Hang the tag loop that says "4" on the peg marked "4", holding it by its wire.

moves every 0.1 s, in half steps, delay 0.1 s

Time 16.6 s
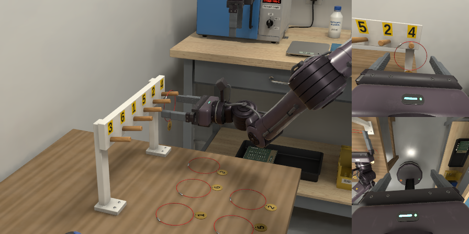C524 R547586608500600500526500596110e611505648 L497628558406502535535500594110e575581476

L528500493
L545498487
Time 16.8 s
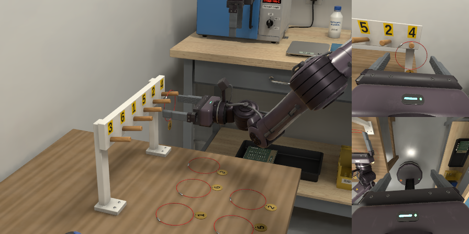C524 R547586608500600500526500596110e611505648 L499628558406502535535500594110e576581475

L566498479e512500481
L576498475e518504476
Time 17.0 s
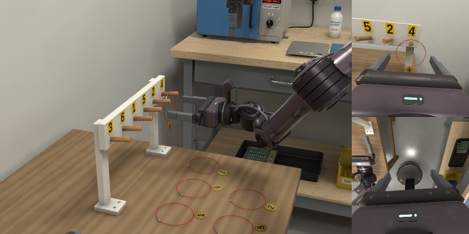C524 R547586608500600500526500596110e611505648 L504628556406502535535500594110e578581472

L574498475e533516470
L553498483e531518476
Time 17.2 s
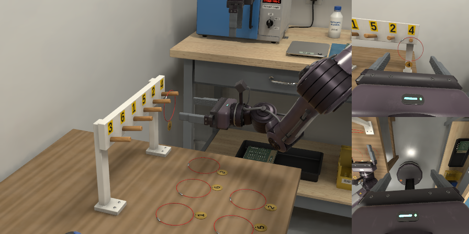C524 R547586608500600500527500596110e611505648 L513628552406502535535500594110e581582469

L525498494e514510491
hold
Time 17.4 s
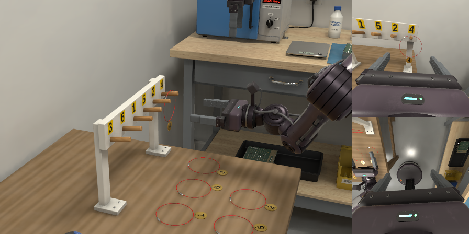C524 R547586608500600500527500596110e611505648 L517628551406502535535500594110e583583467

L500498503499500502500
L502498501
